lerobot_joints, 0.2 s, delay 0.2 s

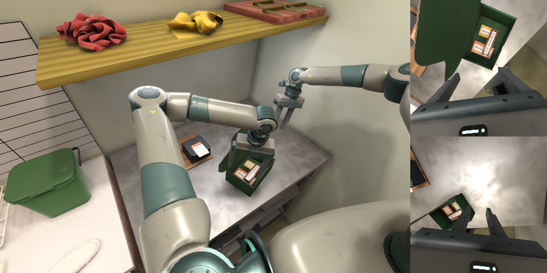R joints 102 31 -121 71 -56 73 -151, 693 -236 179, -17 20 -97, -2 -98 -20, 44. L joints 95 16 -100 119 87 -84 84, 470 8 193, 7 5 -100, -34 -94 -7, 116. Torso joints 839. Base. Camera 50 233 809, 71 -10 -70, -15 -99 -1
{"right_j1.pos": 101.6, "right_j2.pos": 31.4, "right_j3.pos": -120.7, "right_j4.pos": 70.9, "right_j5.pos": -56.2, "right_j6.pos": 72.8, "right_j7.pos": -151.1, "right_grip.pos": 35, "left_j1.pos": 95.4, "left_j2.pos": 15.8, "left_j3.pos": -99.6, "left_j4.pos": 119.4, "left_j5.pos": 87.2, "left_j6.pos": -84.4, "left_j7.pos": 83.5, "left_grip.pos": 91, "t1.pos": 839.0, "forward.pos": 0.0, "left.pos": 0.0, "turn_left.pos": 0.0}

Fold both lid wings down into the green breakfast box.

{"right_j1.pos": 101.5, "right_j2.pos": 31.4, "right_j3.pos": -120.7, "right_j4.pos": 70.9, "right_j5.pos": -56.3, "right_j6.pos": 72.7, "right_j7.pos": -151.2, "right_grip.pos": 35, "left_j1.pos": 98.2, "left_j2.pos": 22.1, "left_j3.pos": -98.0, "left_j4.pos": 125.2, "left_j5.pos": 91.3, "left_j6.pos": -85.0, "left_j7.pos": 33.2, "left_grip.pos": 86, "t1.pos": 840.1, "forward.pos": 0.1, "left.pos": 0.0, "turn_left.pos": 0.0}
